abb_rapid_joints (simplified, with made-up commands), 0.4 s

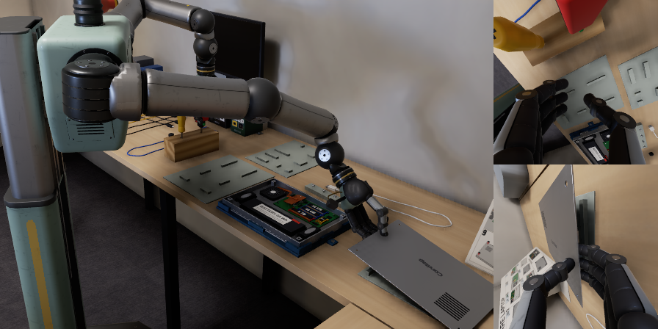R joints 86 -5 -129 42 -78 -23 24, 728 -226 849, 41 -66 -64, -34 54 -77, 1, tips 0 -10 144, 23 8 146, 0 9 146, -23 9 146. L joints 141 78 -140 135 -84 7 -37, 358 378 954, 1 0 -100, 100 0 1, 24, tips 0 22 145, 23 -20 147, 0 -20 147, -23 -20 147. Torso joints 718. Base. Camera 197 -1235 1532, 17 89 -42, 98 -17 2
T_ROB_R: MoveAbsJ [85.6,-4.8,-129.1,42.3,-78.1,-22.5,23.6], v10, fine, tool0;
T_ROB_R: g_MoveTo 1.3;
T_ROB_R: Set_thumb [0.0,-10.2,143.8];
T_ROB_R: Set_index [23.0,8.3,145.9];
T_ROB_R: Set_middle [0.0,8.8,145.5];
T_ROB_R: Set_ring [-23.0,8.8,145.6];
T_ROB_L: MoveAbsJ [141.3,77.7,-139.7,134.6,-83.8,6.9,-37.1], v10, fine, tool0;
T_ROB_L: g_MoveTo 24.1;
T_ROB_L: Set_thumb [0.0,21.7,145.2];
T_ROB_L: Set_index [23.0,-20.3,147.1];
T_ROB_L: Set_middle [0.0,-20.1,147.0];
T_ROB_L: Set_ring [-23.0,-20.2,147.1];
Set_torso [718.4];
Set_base [0.0,0.0,0.0];

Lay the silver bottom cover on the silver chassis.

T_ROB_R: MoveAbsJ [89.6,-4.7,-129.9,45.4,-83.3,-26.3,26.1], v150, fine, tool0;
T_ROB_R: g_MoveTo 0.0;
T_ROB_R: Set_thumb [0.0,-8.1,143.0];
T_ROB_R: Set_index [23.0,5.8,145.2];
T_ROB_R: Set_middle [0.0,6.5,145.4];
T_ROB_R: Set_ring [-23.0,7.3,145.2];
T_ROB_L: g_MoveTo 24.0;
T_ROB_L: Set_thumb [0.0,21.9,145.5];
T_ROB_L: Set_index [23.0,-20.6,147.3];
T_ROB_L: Set_middle [0.0,-20.9,146.7];
T_ROB_L: Set_ring [-23.0,-20.5,147.5];
Set_base [-0.1,0.0,0.0];
